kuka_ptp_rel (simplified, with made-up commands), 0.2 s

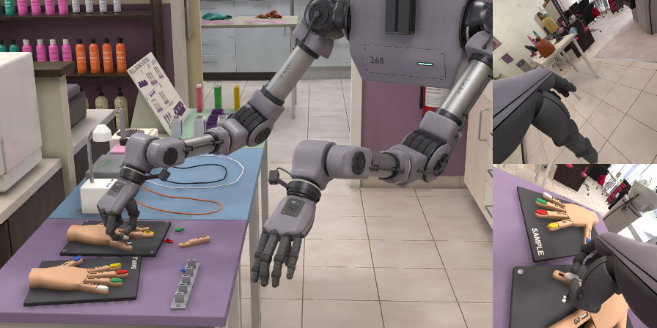R joints 15 30 77 29 -58 1, 544 -507 35, -3 0 -100, 99 -13 -3, 2, tips 15 34 109, 22 56 110, 5 45 63, -12 43 56, -28 40 51. L joints 33 -17 73 159 63 -168, 675 17 139, 14 -4 -99, -99 -11 -14, 96, tips 15 12 123, 26 -105 124, 5 -106 125, -16 -106 122, -40 -102 103. Torso joints 498. Base. Camera 1730 704 739, -78 -55 -30, -57 82 -2

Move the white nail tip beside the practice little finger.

R: GRIP(0.0)
